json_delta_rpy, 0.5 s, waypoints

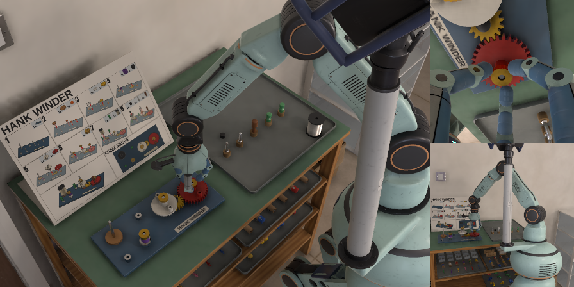R 332 338 66, 0 -1 -100, 67 -74 0, 26, tips 0 -21 146, 19 5 146, -16 15 146. Base. Camera -310 821 1162, 49 -43 -76, -66 -75 0

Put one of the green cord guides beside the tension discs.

{"arm": {"position": {"x": 8.6, "y": -61.0, "z": 40.3}, "rotation": {"roll": 0.0, "pitch": 0.0, "yaw": -0.1}, "grip": 0.25, "thumb": {"thumb_x": 0.0, "thumb_y": -4.5, "thumb_z": 0.2}, "index": {"index_x": 2.5, "index_y": 7.0, "index_z": 1.0}, "middle": {"middle_x": -6.0, "middle_y": -2.0, "middle_z": 0.0}}}
